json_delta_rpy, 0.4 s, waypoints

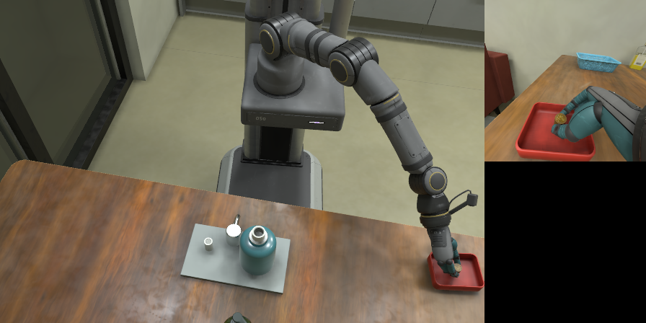R 578 432 34, 17 58 -80, 96 -29 0, 9, tips 13 23 104, 13 51 105, 6 38 52. Base. Camera 1090 -10 1026, -61 -6 -79, -9 100 0

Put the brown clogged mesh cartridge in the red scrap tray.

{"arm": {"position": {"x": -0.9, "y": 0.5, "z": -2.2}, "rotation": {"roll": 0.2, "pitch": -0.1, "yaw": -0.1}, "grip": 0.21, "thumb": {"thumb_x": -0.1, "thumb_y": -6.5, "thumb_z": 0.1}, "index": {"index_x": 0.1, "index_y": 7.8, "index_z": 0.1}, "middle": {"middle_x": 0.0, "middle_y": -0.5, "middle_z": 0.6}}, "base": {"forward": 0.0, "left": 0.3, "turn_left": 0.0}}
